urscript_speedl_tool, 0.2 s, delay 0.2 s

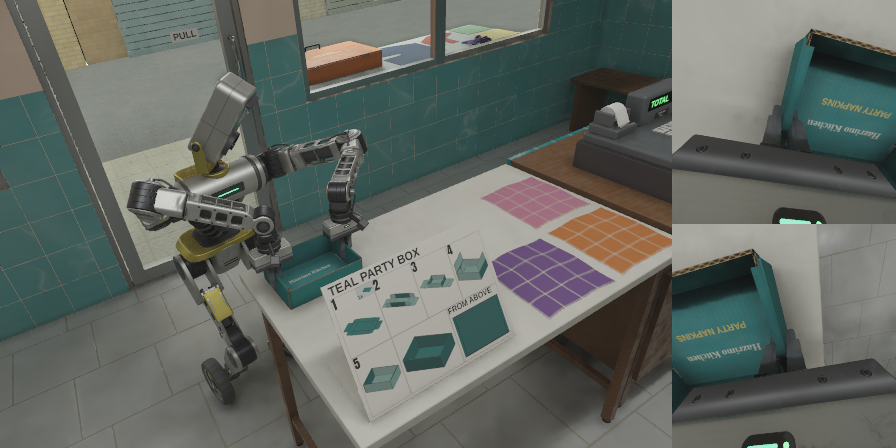R -256 851 1057, 0 100 -1, -85 -1 -52, 8. L -58 851 1175, 0 100 -1, -86 0 -52, 9. Base. Camera 1732, -6 54 84, 99 10 0

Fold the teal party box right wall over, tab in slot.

speedl(in_tool([0.004, 0.000, -0.002, -0.01, 0.01, 0.00]), a=5) # right
rq_move(184) # right
speedl(in_tool([0.000, 0.000, 0.000, 0.00, 0.00, 0.00]), a=5) # left
rq_move(242) # left
set_base([0.000, 0.000, 0.00])
